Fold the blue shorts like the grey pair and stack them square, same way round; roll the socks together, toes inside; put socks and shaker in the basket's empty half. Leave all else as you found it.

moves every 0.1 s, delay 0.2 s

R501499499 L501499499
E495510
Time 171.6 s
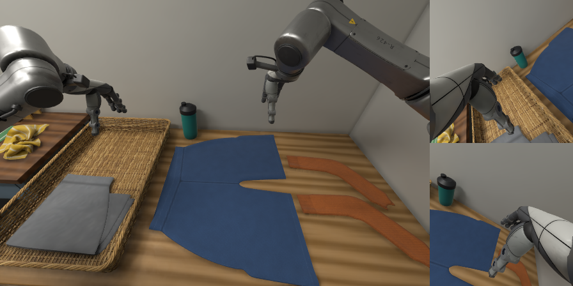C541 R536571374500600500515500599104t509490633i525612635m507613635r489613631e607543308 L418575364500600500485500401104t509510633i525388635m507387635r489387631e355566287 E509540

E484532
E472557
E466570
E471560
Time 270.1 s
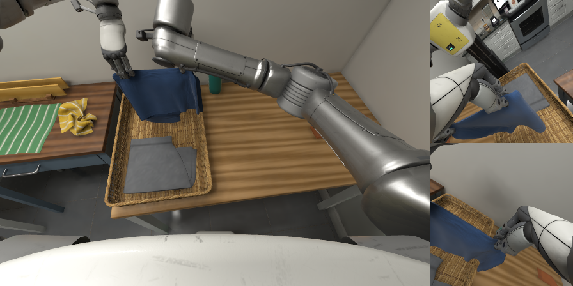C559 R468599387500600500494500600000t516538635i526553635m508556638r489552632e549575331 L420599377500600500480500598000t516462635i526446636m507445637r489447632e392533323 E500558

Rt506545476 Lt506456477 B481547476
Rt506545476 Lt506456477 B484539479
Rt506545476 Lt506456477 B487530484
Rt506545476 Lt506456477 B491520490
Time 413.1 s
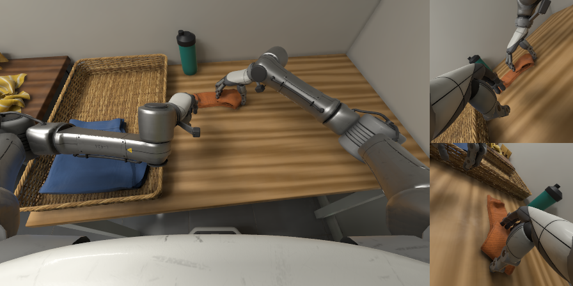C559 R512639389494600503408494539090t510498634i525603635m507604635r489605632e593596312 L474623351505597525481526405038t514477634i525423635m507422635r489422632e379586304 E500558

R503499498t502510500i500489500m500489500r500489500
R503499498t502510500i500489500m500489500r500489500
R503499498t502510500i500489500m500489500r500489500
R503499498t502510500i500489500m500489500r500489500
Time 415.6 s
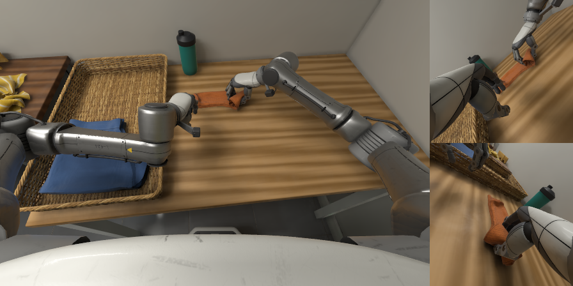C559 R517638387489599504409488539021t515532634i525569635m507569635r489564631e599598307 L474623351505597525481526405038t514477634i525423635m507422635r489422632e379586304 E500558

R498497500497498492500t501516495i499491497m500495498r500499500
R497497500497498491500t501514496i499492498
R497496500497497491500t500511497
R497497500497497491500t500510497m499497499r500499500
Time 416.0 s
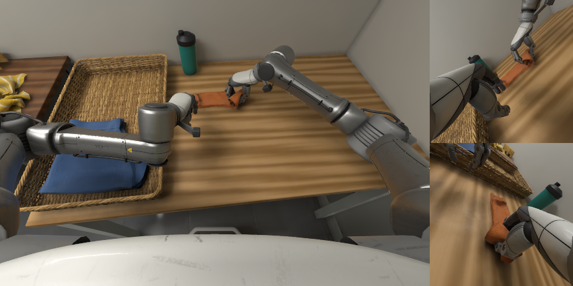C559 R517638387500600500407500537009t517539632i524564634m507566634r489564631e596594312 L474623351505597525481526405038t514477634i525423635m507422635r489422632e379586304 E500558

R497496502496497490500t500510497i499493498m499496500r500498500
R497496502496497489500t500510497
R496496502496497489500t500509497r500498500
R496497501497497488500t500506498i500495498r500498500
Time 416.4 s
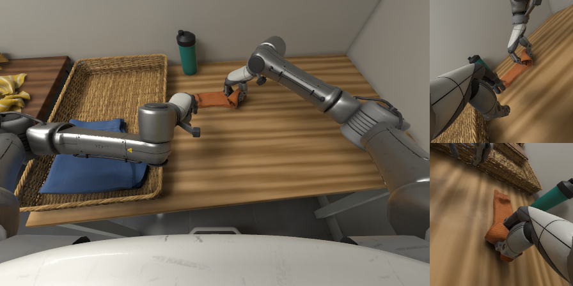C559 R516637388514599495406515532009t517539633i524564635m506565635r489562631e590588318 L474623351505597525481526405038t514477634i525423635m507422635r489422632e379586304 E500558

R496497501497496488500t500504499i500497499m500498499
R496496501497496488500t500502500i500498500m500499500
R496496501497496488500t500501500i500499500
R495497501497495488500t499500500i500499500
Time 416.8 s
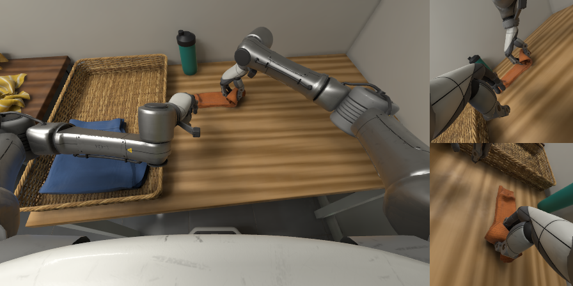C559 R515636388531595491409532526010t517538633i525564635m506564635r489561632e582582324 L474623351505597525481526405038t514477634i525423635m507422635r489422632e379586304 E500558

R495497501497495488500r500499500
R495497501497496488500
R495497501497496488500t500501500i500499500m501500500
R495498501498496488500t500500501
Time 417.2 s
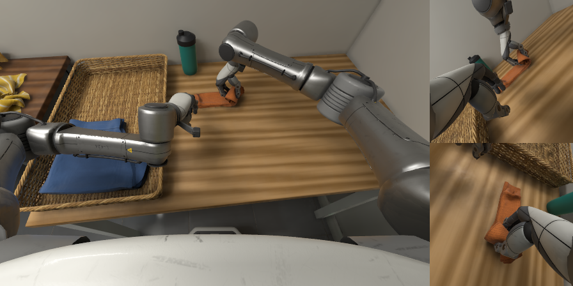C559 R514635389548587490415549518012t516536634i525564635m506564635r489560632e572577329 L475623351505597525481526405038t514477634i525423635m507422635r489422632e379586304 E500558

R495498501498496488500
R496498500499496488500t500501500
R496498500499496489500t500502499m500499500r500498500
R496499500499496490500
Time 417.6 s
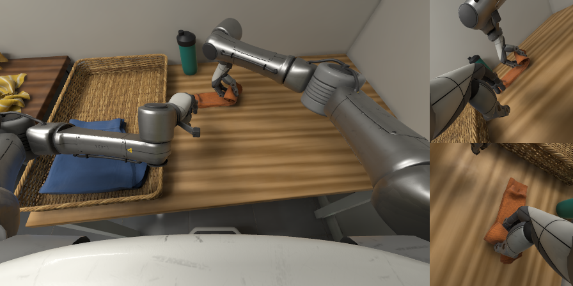C559 R513634390563577490424564512013t516535635i525564635m507564635r489560632e561573332 L475623351505597525481526405038t514477634i525423635m507422635r489422632e379586304 E500558

R496499500499497491500
R496499500499497491500
R497499500499497492500
R498499500499497493500
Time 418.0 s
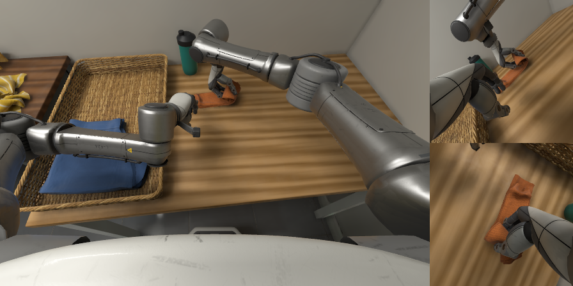C559 R511633390574567492433574507013t516535634i525564635m507564635r489558632e550571333 L475623351505597525481526405038t514477634i525423635m507422635r489422632e379586304 E500558

R498499499500498494500
hold
hold
R501499499500500500500
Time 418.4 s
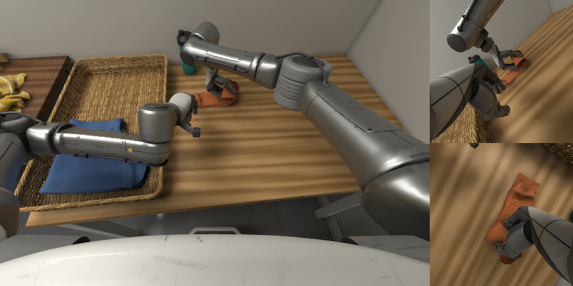C559 R510633391579561494440580505013t516535634i525564635m507564635r489558632e544570332 L475623351505597525481526405038t514477634i525423635m507422635r489422632e379586304 E500558

hold
hold
R500499498501499505500t500501500i500499500
R498499498501499509500t499494501i500506501m500507501r500509501
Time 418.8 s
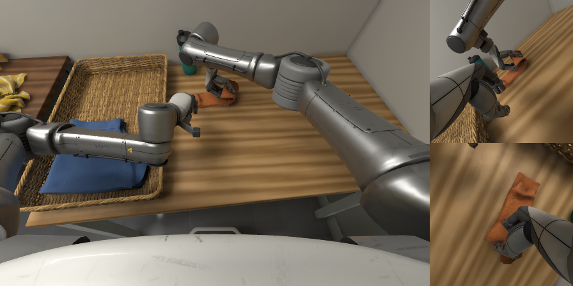C559 R510633391579560494440580504013t516535634i525564635m507564635r489558632e543570332 L475623351505597525481526405038t514477634i525423635m507422635r489422632e379586304 E500558

R498499498501499511500t497482501i501519501m500520501r500521501
R497499498501499512500t496475499i500525500m500525500r500532500
R497499498501499512500t497479499i500522499r500524499
R496499498500499512500m500514499e515502499
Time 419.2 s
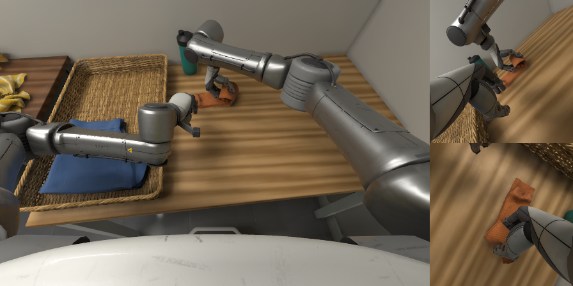C559 R508634391570571496429570504044t513520635i525581636m507581636r489578633e551571333 L475623351505597525481526405038t514477634i525423635m507422635r489422632e379586304 E500558

R497499498500498512500i500507500m499510500r500507499
R497499498500498511500i500507500m499509500
R496499498500499511500
R495500498501499511500m500504500
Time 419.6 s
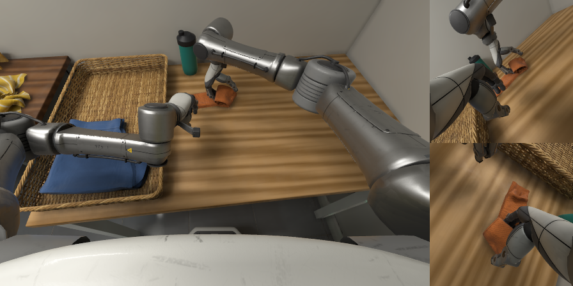C559 R506634391557582498418557503069t512508634i525592636m506594635r489593631e559573332 L475623351505597525481526405038t514477634i525423635m507422635r489422632e379586304 E500558

R495499498501498512500i500503500
R495499498500498512500
R495499499500499512500i500501500m500499500
R494498498500498511500i500498500m500497500
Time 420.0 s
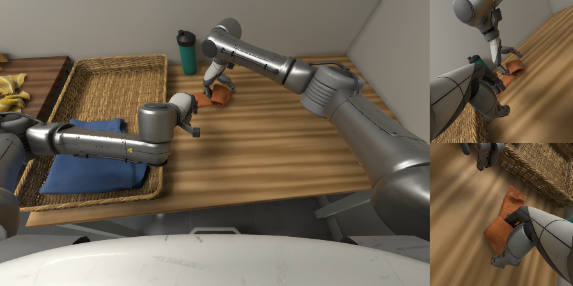C559 R503634390542591499409542501073t512508634i525596636m506597635r489594631e565576331 L475623351505597525481526405038t514477634i525423635m507422635r489422632e379586304 E500558

R494498497500498511500
R493497498500498511500
R492497498500498511500i500499500
R491496498500498512500
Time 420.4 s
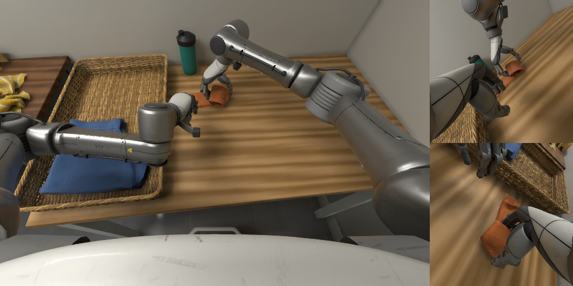C559 R499634390527596500404527499070t512508634i525594636m506595635r489594631e568579329 L475623351505597525481526405038t514477634i525423635m507422635r489422632e379586304 E500558

R490496497500498512500
R491497496500498511500
R494497498500499507500
hold
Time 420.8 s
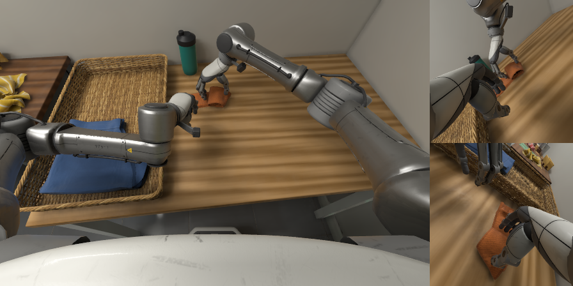C559 R494632389511599501401511495070t512508634i525594636m506594635r489594631e570583327 L475623351505597525481526405038t514477634i525423635m507422635r489422632e379586304 E500558

hold
hold
R498493498t500502500i500498500m500498500r500498500
R495488498500499501500t501505500i500495500m500494500r500495500
R493486498500498501500t501508500i500492500m500491500r500491500
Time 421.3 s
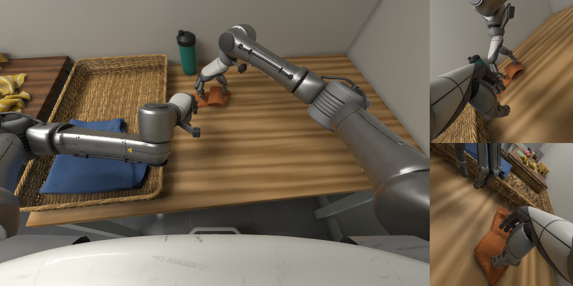C559 R493632389508600501400509495069t512508634i525594636m506594635r489594631e570583327 L475623351505597525481526405038t514477634i525423635m507422635r489422632e379586304 E500558

R491488498500498501500t502510500i500490500m500490500r500489500
R487492497500498501500t502511500i500489500m500489500r500489500
R483496497500499502500t500502500i500499500m500499500r500495500
R479498497500498502500t500508499i500496499m500498499r500497500
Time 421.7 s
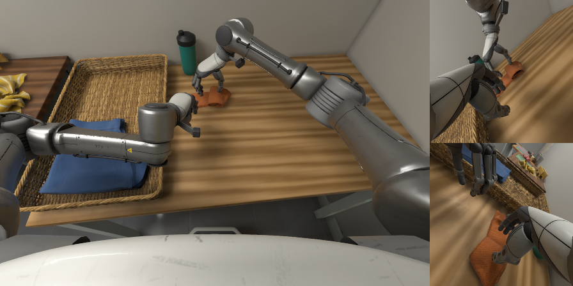C559 R489627389507600501401507493048t513519634i525583636m506583635r489582631e568581328 L475623351505597525481526405038t514477634i525423635m507422635r489422632e379586304 E500558

R477498497500498502500t500499500i500497500m501498500
R476498496500498502500t500503500
R475498496500498502500t500503500i500498500m500499500r500499500
R475499495500498502500t500501500m500499500
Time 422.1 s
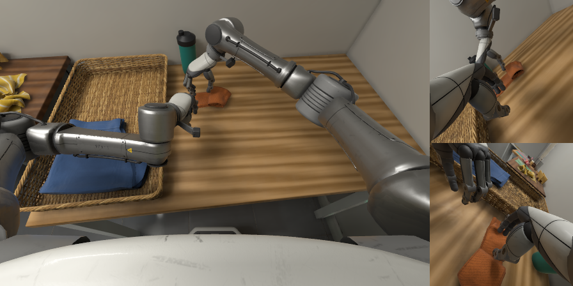C559 R479627388504600500401504490041t514522634i525579635m507580635r489579631e561580329 L475623351505597525481526405038t514477634i525423635m507422635r489422632e379586304 E500558

R477501495500498502500t500502500i500498500m500499500
R478505495500498502500t500499500i500501500
R481509495500498502500i500501500
R487512496500498501500i500501500
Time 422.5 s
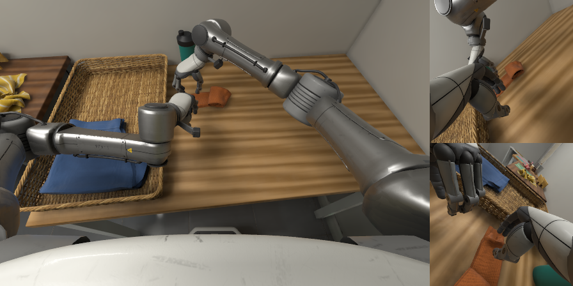C559 R468628386501600500401501487038t514524634i525577635m507578635r489579631e552580329 L475623351505597525481526405038t514477634i525423635m507422635r489422632e379586304 E500558

R493512497
R497512498
R499512499501500501500
R500507499
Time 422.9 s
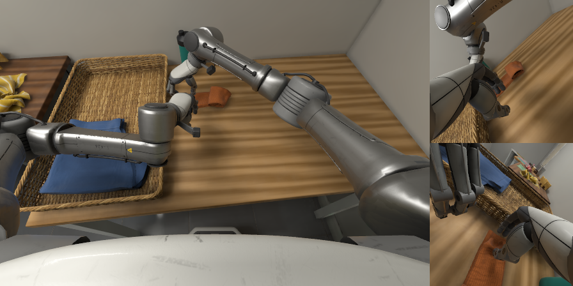C559 R464633385501600499401501485038t514523634i525578635m507578635r489579631e548582328 L475623351505597525481526405038t514477634i525423635m507422635r489422632e379586304 E500558

R501502499
hold
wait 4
R502498498e499496503
hold
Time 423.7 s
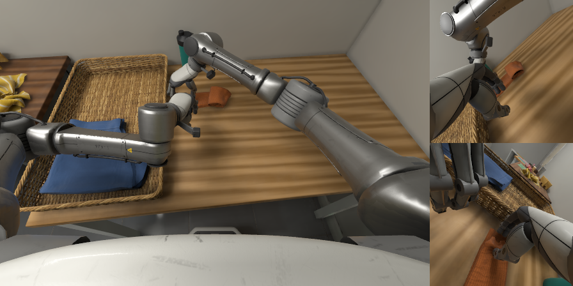C559 R464636385500600500401500485039t514523634i525578635m507578635r489579631e547583328 L475623351505597525481526405038t514477634i525423635m507422635r489422632e379586304 E500558

hold
hold
R501500499
R501503499
R501505499
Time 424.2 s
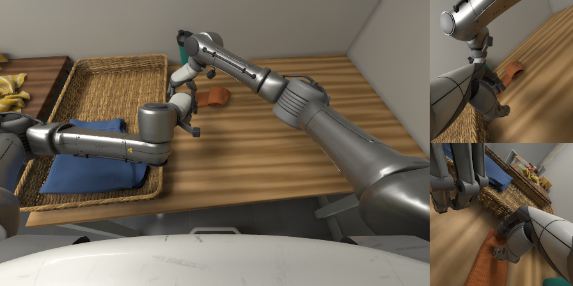C559 R464635385500600500401500485039t514523634i525578635m507578635r489579631e548582328 L475623351505597525481526405038t514477634i525423635m507422635r489422632e379586304 E500558

R501505498
R501503498
R501502499
R501501499
